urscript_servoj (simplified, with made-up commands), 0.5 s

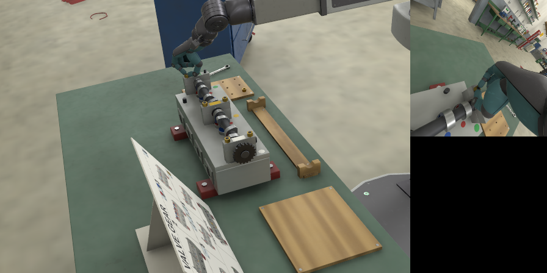R joints 11 86 160 -27 -59 49, 757 -202 146, 1 0 -100, 62 -79 1, 0, tips 17 37 105, 19 58 103, 7 33 78, -8 29 71, -17 30 62. Torso joints 711. Base. Camera 1052 1185 850, -19 -81 -55, -95 30 -12
servoj([0.1957, 1.5064, 0.160, -0.4715, -1.0309, 0.8570])
rq_move(255)
set_thumb([0.017, 0.037, 0.105])
set_index([0.019, 0.058, 0.103])
set_middle([0.007, 0.033, 0.078])
set_ring([-0.008, 0.029, 0.071])
set_little([-0.017, 0.030, 0.062])
set_torso([0.711])
set_base([0.000, 0.000, 0.0000])

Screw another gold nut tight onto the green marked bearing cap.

servoj([0.1200, 1.5053, 0.241, -0.6489, -1.5515, 1.6549])
set_thumb([0.021, 0.062, 0.083])
set_index([0.024, 0.035, 0.085])
set_middle([0.007, 0.032, 0.072])
set_ring([-0.008, 0.028, 0.066])
set_little([-0.016, 0.030, 0.059])
set_base([0.000, 0.000, 0.0002])
